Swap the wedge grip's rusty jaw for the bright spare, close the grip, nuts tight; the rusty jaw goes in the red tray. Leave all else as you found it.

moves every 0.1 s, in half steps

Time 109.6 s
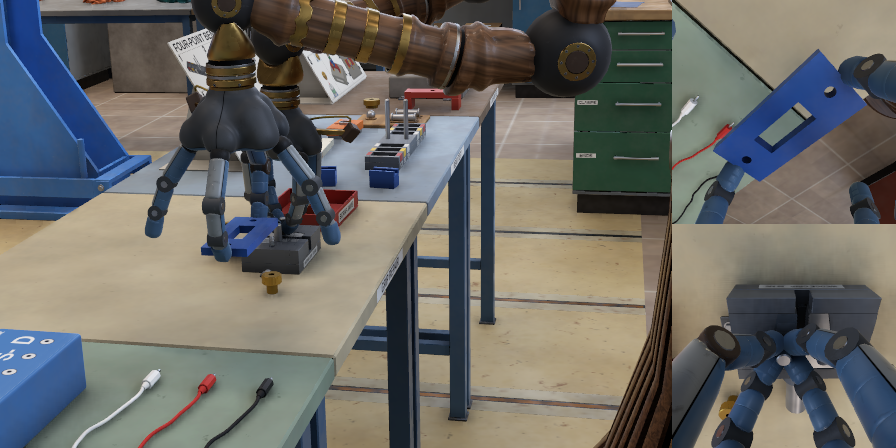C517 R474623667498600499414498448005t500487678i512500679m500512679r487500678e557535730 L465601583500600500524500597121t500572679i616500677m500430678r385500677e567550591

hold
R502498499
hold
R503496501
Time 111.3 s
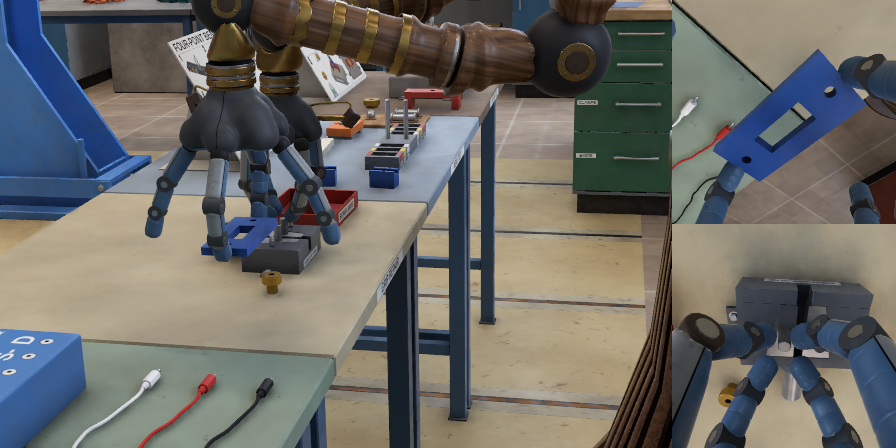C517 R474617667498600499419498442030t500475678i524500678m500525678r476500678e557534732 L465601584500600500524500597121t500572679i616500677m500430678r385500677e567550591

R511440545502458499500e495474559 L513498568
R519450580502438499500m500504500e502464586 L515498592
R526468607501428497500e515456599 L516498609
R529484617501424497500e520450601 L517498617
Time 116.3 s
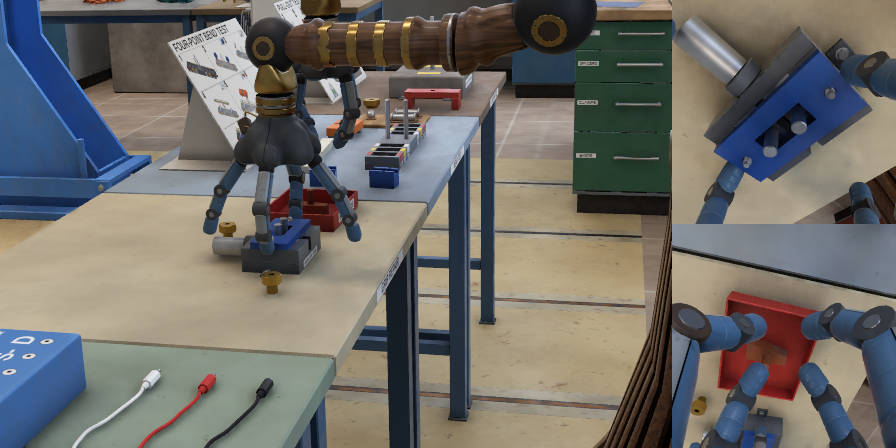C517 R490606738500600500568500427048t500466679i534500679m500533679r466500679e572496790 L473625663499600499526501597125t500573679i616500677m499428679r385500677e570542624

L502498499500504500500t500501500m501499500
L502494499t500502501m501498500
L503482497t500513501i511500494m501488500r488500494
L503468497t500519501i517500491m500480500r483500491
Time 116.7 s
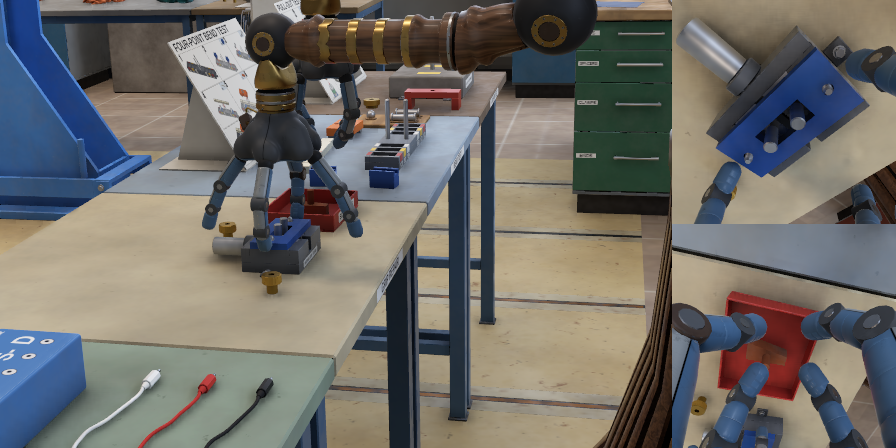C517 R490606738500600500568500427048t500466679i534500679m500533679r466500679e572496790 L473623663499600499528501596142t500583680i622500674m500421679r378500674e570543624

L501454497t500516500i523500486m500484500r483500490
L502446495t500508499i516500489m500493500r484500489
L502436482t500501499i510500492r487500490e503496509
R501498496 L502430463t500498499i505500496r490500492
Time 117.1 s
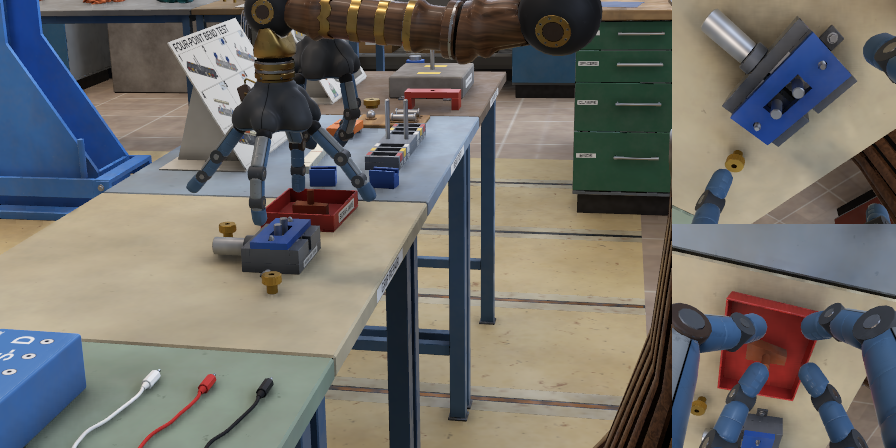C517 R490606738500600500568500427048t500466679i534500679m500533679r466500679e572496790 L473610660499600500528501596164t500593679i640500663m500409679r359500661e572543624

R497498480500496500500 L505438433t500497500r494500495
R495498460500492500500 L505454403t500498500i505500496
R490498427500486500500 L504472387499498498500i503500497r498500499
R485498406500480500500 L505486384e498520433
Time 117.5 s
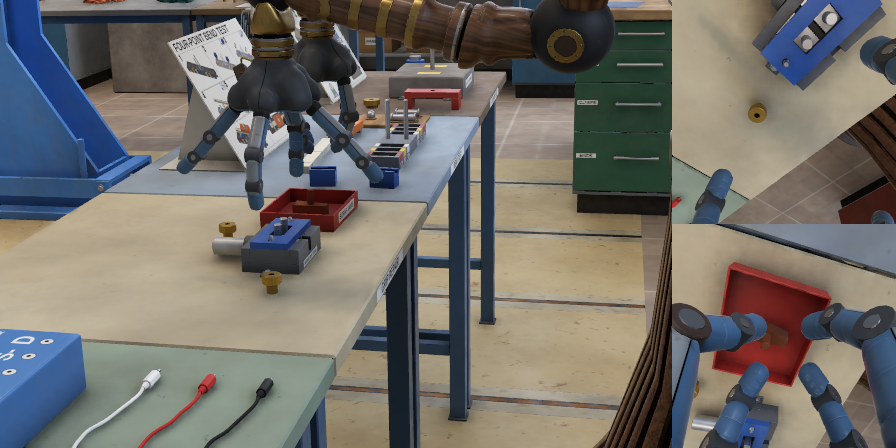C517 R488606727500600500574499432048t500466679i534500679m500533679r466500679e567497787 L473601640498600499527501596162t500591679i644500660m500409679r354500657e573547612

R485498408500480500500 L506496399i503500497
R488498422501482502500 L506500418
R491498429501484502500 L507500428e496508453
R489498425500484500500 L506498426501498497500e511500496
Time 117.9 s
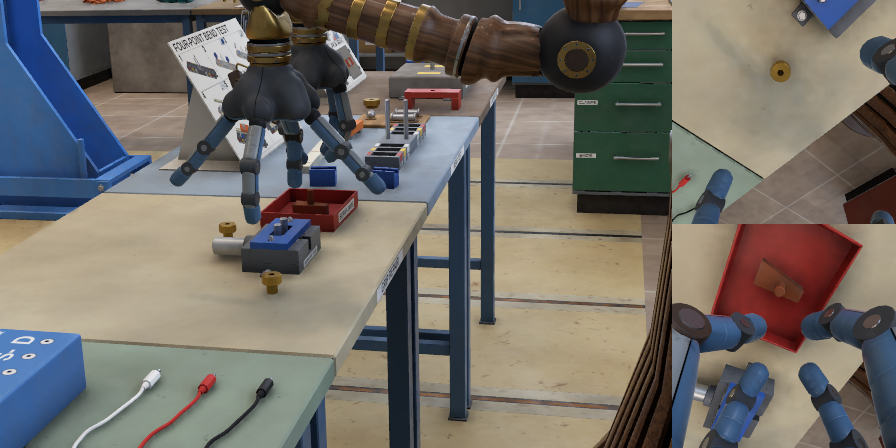C517 R485606710500600500582500443048t500466679i534500679m500533679r466500679e556499780 L473600623499600499527501596162t500591679i644500660m500409679r354500658e573550596

R489498417500484500500 L506500420e523492543
R486498410498482501500 L509500415e521488562
R484498398498478501500 L506500401e508486567
R482498386500476500500 L506500388e492484570
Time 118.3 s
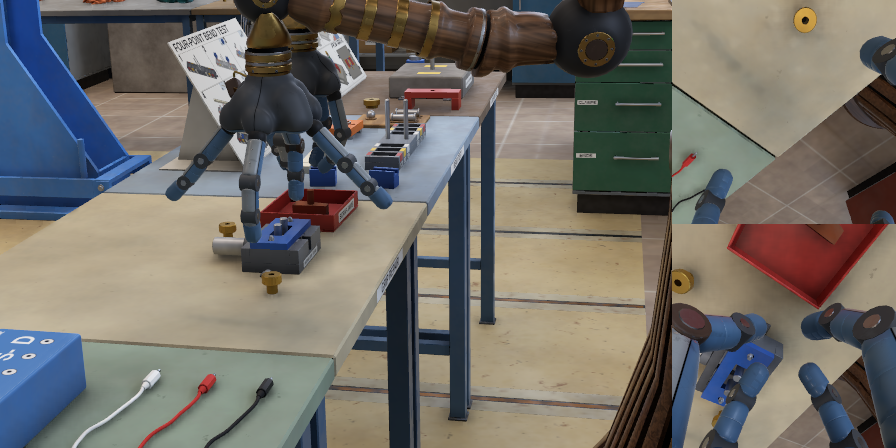C517 R482606689501600500590499456048t500466679i534500679m500533679r466500679e544501769 L475601603500600501526499596162t500591679i644500660m500409679r354500658e578548609

R480498380501474502500 L503500380e481488543
R481498377501474502500 L503500380e477502493
R481498377500474500500 L505498378496498499500e479512457
R481498377498474501500 L505498380e479514439
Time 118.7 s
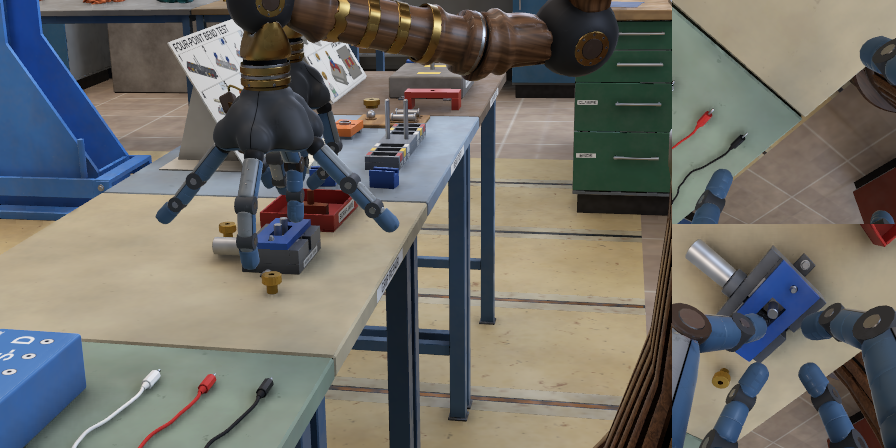C517 R477606663501600501597499475048t500466679i534500679m500533679r466500679e528503750 L475601577500600500526500597162t500591679i644500660m500409679r354500658e574547610

R480498380499474503500 L505498384500498500500e479514433
R483500381499474503500 L505498386500498500500e481514426
R483510388499476503500 L507498390e485512420
R483520396499478503500 L505498397e490508417
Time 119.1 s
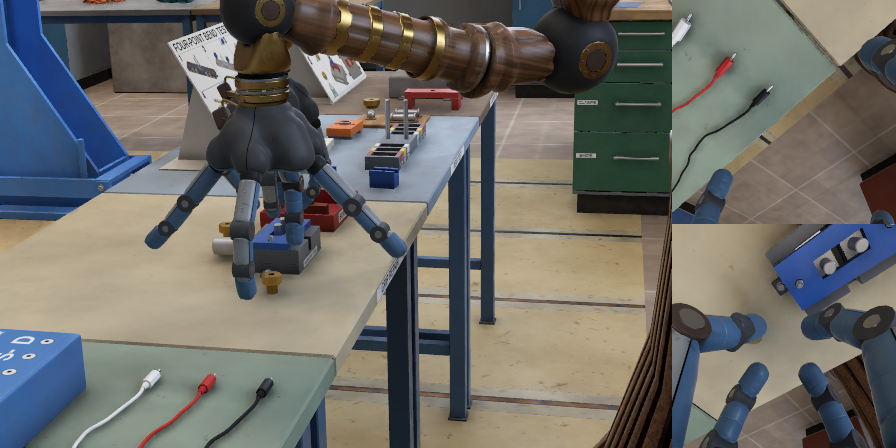C517 R472608637501600501600499494048t500466679i534500679m500533679r466500679e517502727 L476601553500600500525500597162t500591679i644500660m500409679r354500658e570550596

R489532417498480501500 L504500414500498500500e494506422
R491540444498484501500 L506498430e498504433
R495536474499488503500 L505496454e500502451
R500526494497492503500 L504496473e501500466
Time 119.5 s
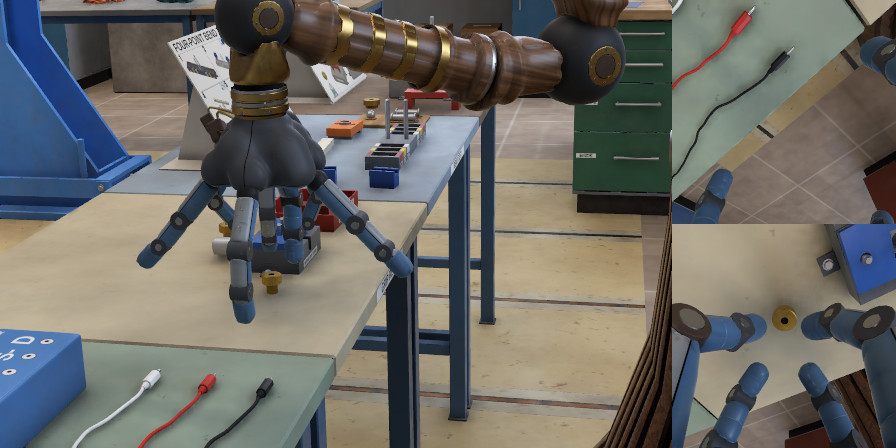C517 R471615626501600501600499506048t500466679i534500679m500533679r466500679e515504711 L476601538501600500524499597162t500591679i644500660m500409679r354500658e569551582

R501514504 L503498490e503500478
L504498499e502500487
Le501500491
hold
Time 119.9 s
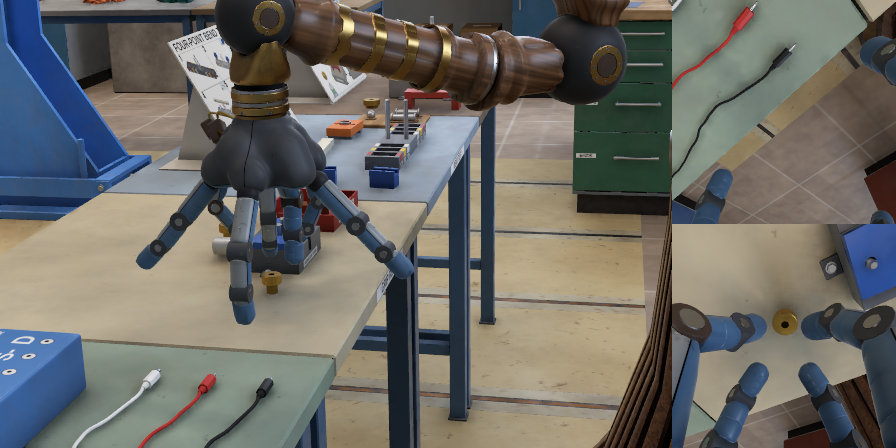C517 R471617626500600500600500506048t500466679i534500679m500533679r466500679e515504711 L476601538500600500524500597162t500591679i644500660m500409679r354500658e569551581

hold
hold
R501500504
R502500506 L504496507
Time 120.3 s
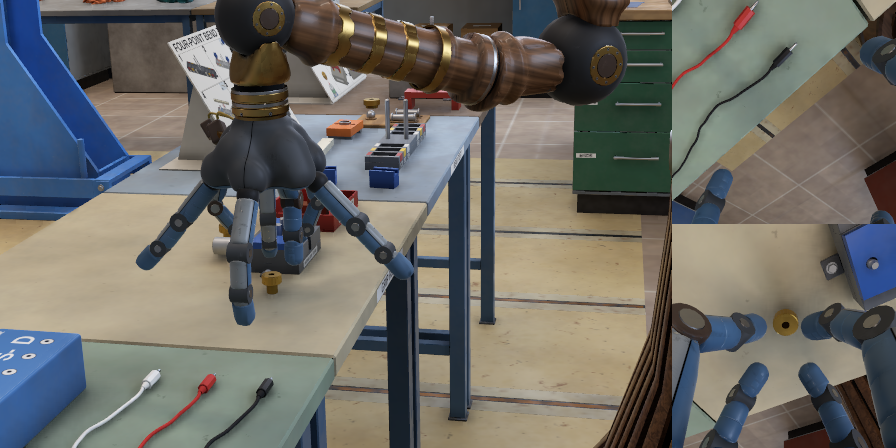C517 R470617626500600500600500506048t500466679i534500679m500533679r466500679e515505711 L476601538500600500524500597162t500591679i644500660m500409679r354500658e569551581

R504498505
hold
hold
hold
R501514502t500504500i495500500m500496500r504500500
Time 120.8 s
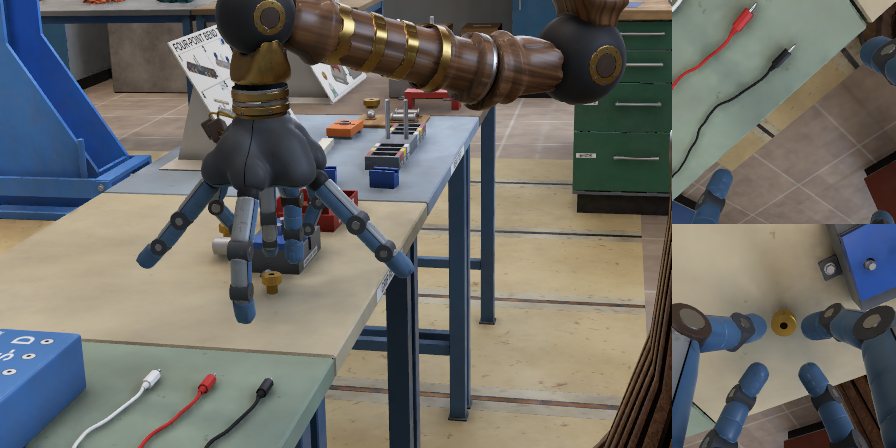C517 R471617626500600500600500506048t500466679i534500679m500533679r466500679e515505711 L476601538500600500524500597162t500591679i644500660m500409679r354500658e569551582

R501532502t500505500i494500500m500495500r505500500
R503546503t500505500i494500500m500495500r505500500
R503550501501500502500t500505500i494500500m500495500r505500500
R504542501t500505500i494500500m500495500r505500500
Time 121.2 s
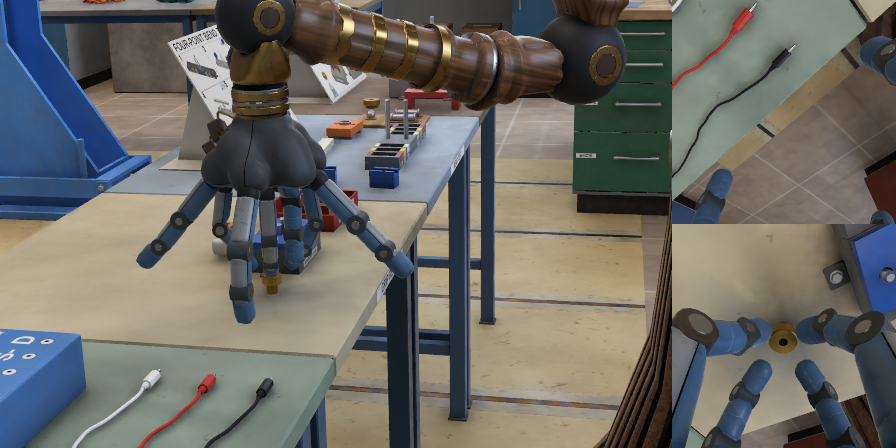C517 R471626627501600500600499506036t500472679i527500679m500528679r472500679e518508707 L476601538500600500524500597162t500591679i644500660m500409679r354500658e569551582

R503526501t500505500i494500500m500495500r505500500
R503512501t500506500i493500499m500494500r506500500
Rt500505500i493500499m500494500r506500500
Rt500506500i496500500m500494500r506500500
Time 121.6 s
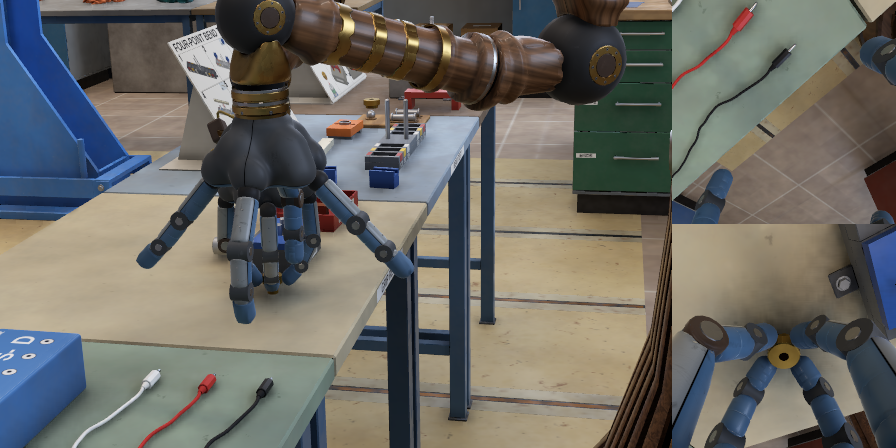C517 R471630627500600500600500506024t500478680i521500680m500523680r477500680e519510705 L476601538500600500524500597162t500591679i644500660m500409679r354500658e569551582

Rt500503498i494500497m500495497r505500497
Rt500507495i488500493m500489493r511500493
Rt500510494i484500491m500485491r515500491
R503494501i486500492
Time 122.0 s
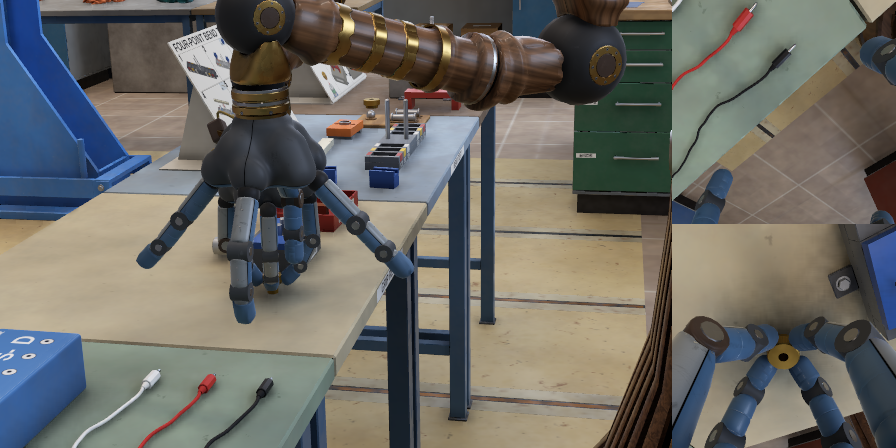C517 R471630627500600500600500506021t500480679i519500679m499521679r478499679e519510705 L476601538500600500524500597162t500591679i644500660m500409679r354500658e569551582

R503480501t500509495m502487493r514501493e491488503
R503464501i487499493e485482512
R501450504500496500500t500509495i486499492m502486493r515502492
R501442508500492500500t500510495i485499492m502485492
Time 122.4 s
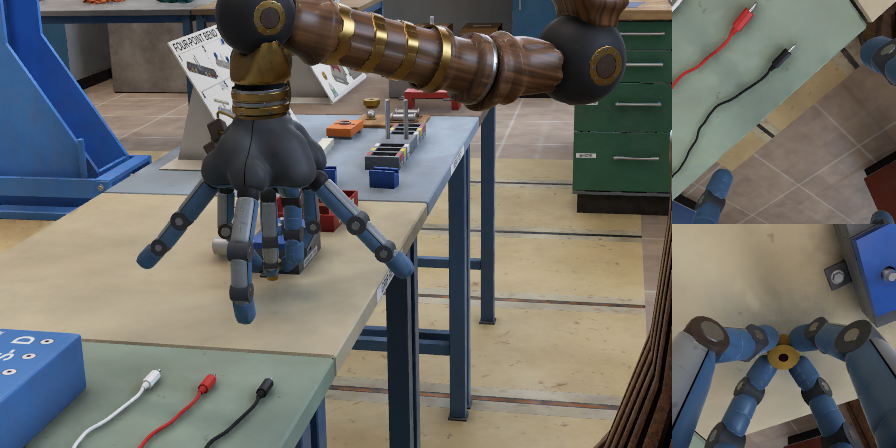C517 R471624627499600500600500507021t500480678i519500679m499521679r478499679e517507708 L476601538500600500524500597162t500591679i644500660m500409679r354500658e569551582

R501436527500480500500i484498491r516502491
R500436549499470498500
R497452571501466497500
R498472585501464497500e496468569
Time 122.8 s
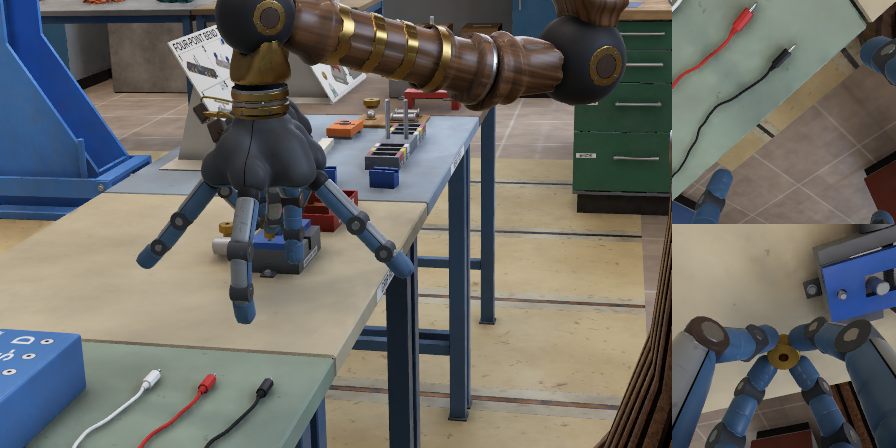C517 R470611636499600500596501527021t500480679i519500679m499521679r479500678e514500722 L476601538500600500524500597162t500591679i644500660m500409679r354500658e569551581

R499494585499464498500e502476563
R498508575500470500500
R500522544502482499500
R501530516
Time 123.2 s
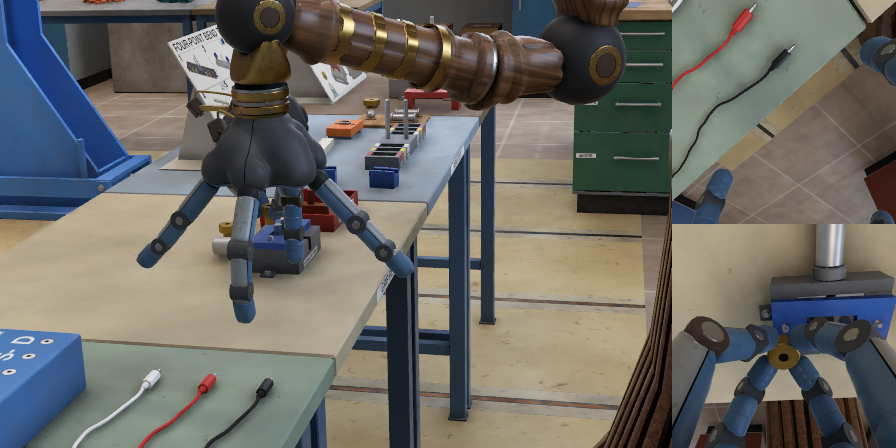C517 R469612651499600500589501546021t500480679i519500679m499521679r479500678e516497733 L476600538500600500524500597162t500591679i644500660m500409679r354500658e569551581

R503528501
R502516499500500500500
hold
hold
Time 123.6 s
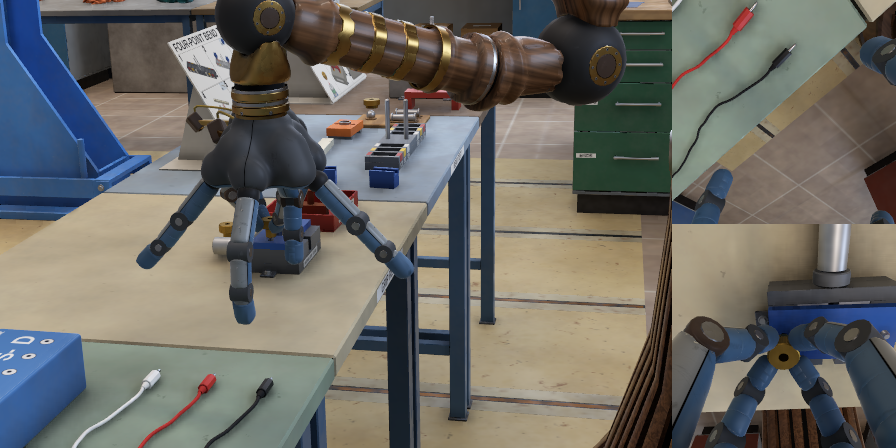C517 R469617651500600501588500547021t500480679i519500679m499521679r479500678e517499731 L476601538500600500524500597162t500591679i644500660m500409679r354500658e569551581

hold
R503498501500512500500
R503500501500528500500
R503500501500558500500
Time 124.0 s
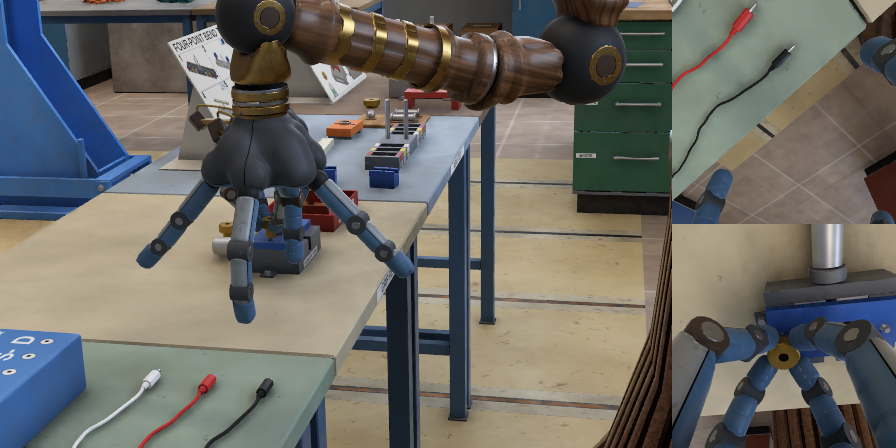C517 R469617651500600500593499538021t500480679i519500679m499521679r479500678e518501731 L476601538500600500524500597162t500591679i644500660m500409679r354500658e569551581

R503498501501586502500e522528501
R503498501501598502500
R503498501498600501500
R503498501498602501500
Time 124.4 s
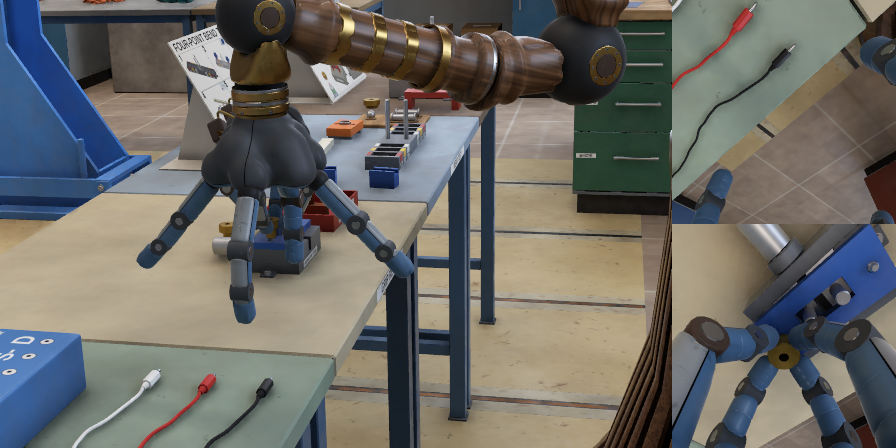C517 R469617651500600500595500469021t500480679i519500679m500521679r479500678e524508732 L476601538500600500524500597162t500591679i644500660m500409679r354500658e569551581

R501498502500602500500e526534491
R501498502500600500500
R500498500501600502500
R500496500501602502500
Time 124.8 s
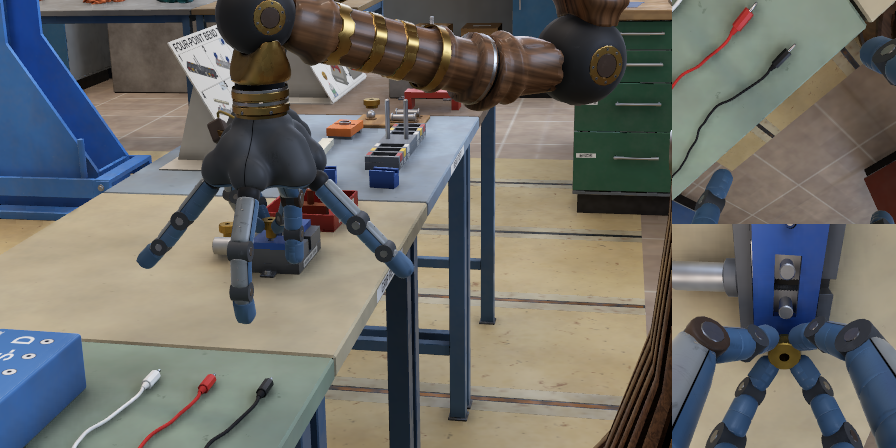C517 R470617651501600500546500411021t500480679i520500679m501521679r479500678e531517730 L476601538500600500524500597162t500591679i644500660m500409679r354500658e569551581

R501496502501602502500t500510494m500484491r515500492e530534483
R501498502500600500500
R501498502500600500500
R501496502501602502500
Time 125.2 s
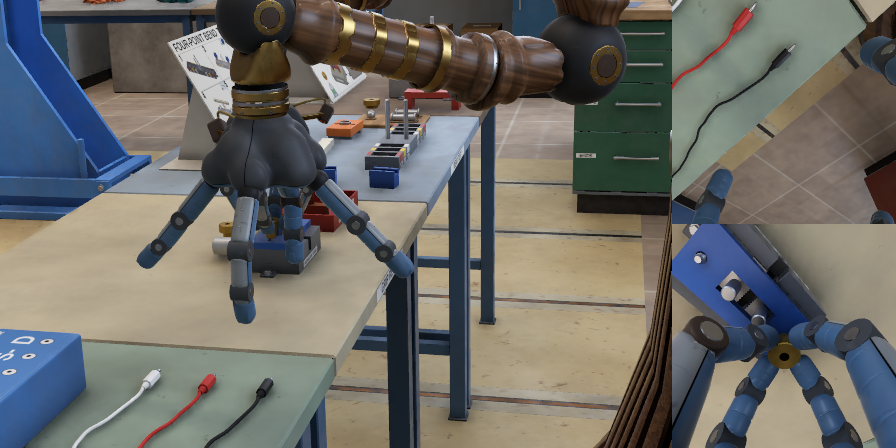C517 R470617651501600499471500404021t500480678i520499679m501521678r479500678e539525726 L476601538500600500524500597162t500591679i644500660m500409679r354500658e569551581

R501496502501602502500e530530475
R501498502501600502500
R501498502501600502500
R501496502503600501500e526524470
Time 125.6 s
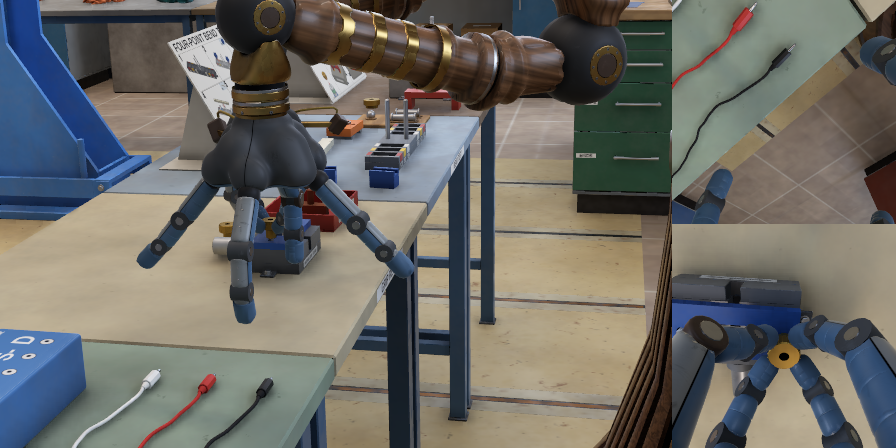C517 R470618651501600499418500443021t500480678i520499679m501520678r479500678e547532720 L476601538500600500524500597162t500591679i644500660m500409679r354500658e569551581

R501496502503600501500i483501491r514500493
R501498502501602502500
R501498502501602502500e523516473
R501496504501600502500m500486492
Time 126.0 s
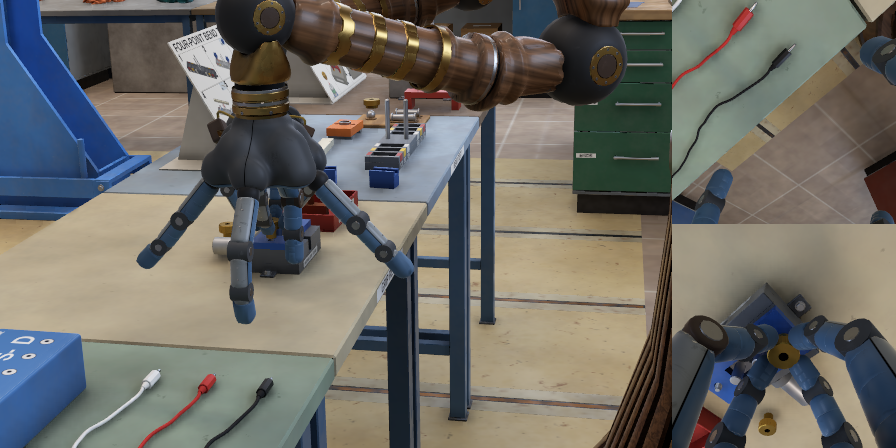C517 R469618651501600500404501527021t500479678i520499679m500520678r479499678e552537714 L476601538500600500524500597162t500591679i644500660m500409679r354500658e569551581

R501498504501600502500
R501498504501600502500e515510476
R501496502501600502500
R501496502501602502500
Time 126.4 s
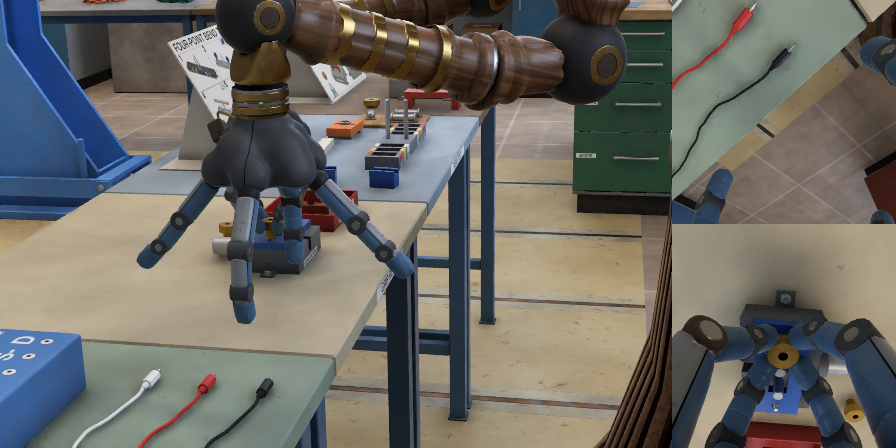C517 R469618651500600500449500586021t500479678i520499679m500520678r479499679e557540708 L476601538500600500524500597162t500591679i644500660m500409679r354500658e569551581

R503498503500602500500
R503498501500600500500e507506483
R503496501503592501500
R503496501503558501500
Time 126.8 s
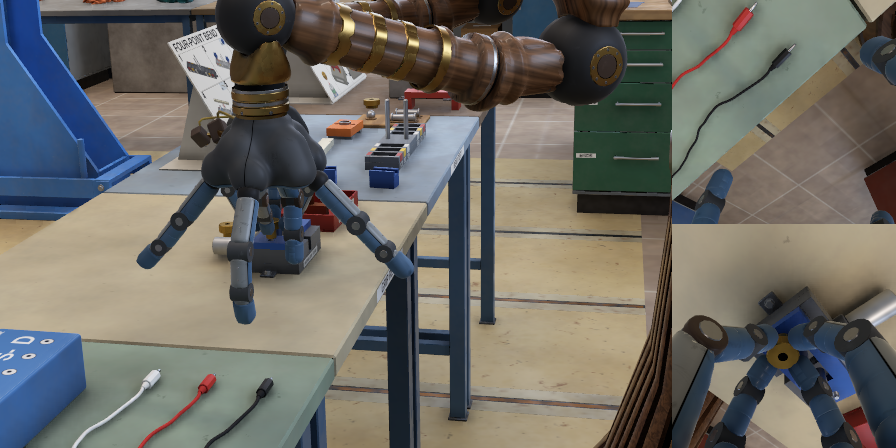C517 R469618651500600500522500598021t500479678i519499679m500520678r479499679e560542703 L476601538500600500524500597162t500591679i644500660m500409679r354500658e569551581

hold
hold
hold
Rt500506497i492500496m501493497r508500496
R504496501500494500500t500499500i499500500m500499500r501500500
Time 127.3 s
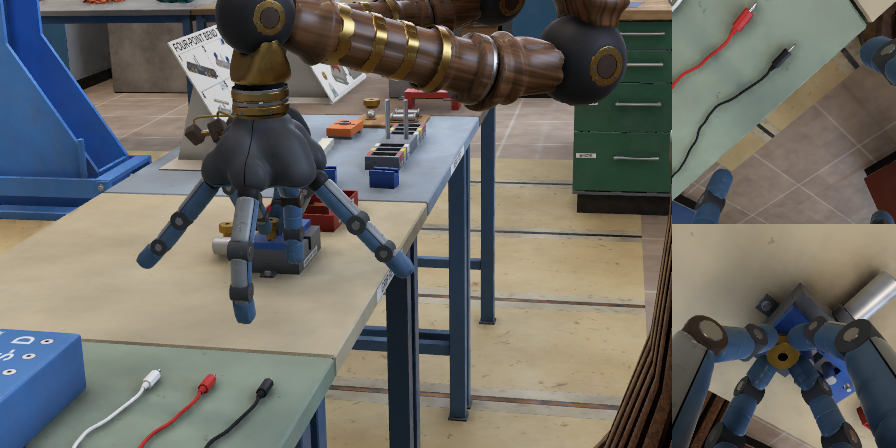C517 R469618651500600500531500595021t500479678i519499679m499520678r478499679e560542703 L476601538500600500524500597162t500591679i644500660m500409679r354500658e569551581

R504496501500484500500i501500500m500501500r499500500
R504498501500470500500t500499500i501500500m500502500r499501500
R504498501500440500500t500499499i502500499m500502499r498501499
R502498499498412501500t500498499i502500499m500503499r497500499e484490520
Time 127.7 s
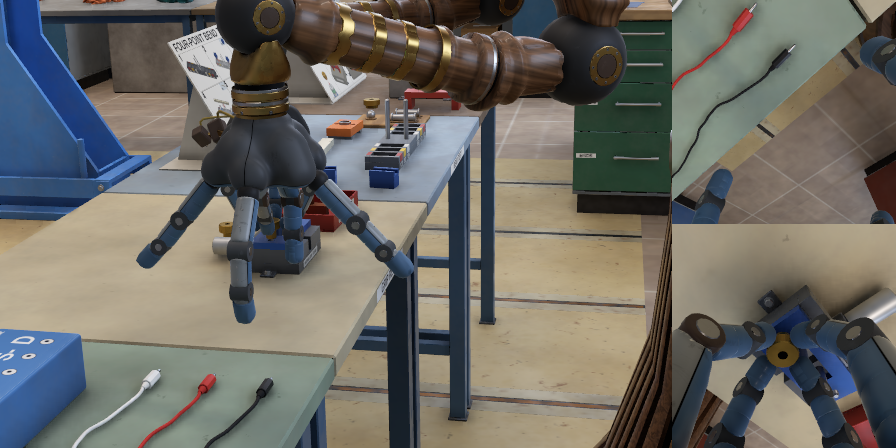C517 R470617651500600500505500600026t500476679i522500679m499522678r477499679e560541704 L476601538500600500524500597162t500591679i644500660m500409679r354500658e569551581

R502498499498400501500t500497500i503500499m500503500r497500500
R503498501500400500500t500498500
R503498501500400500500i503500500e477488525
R503498501499400498500m500502500r499501500
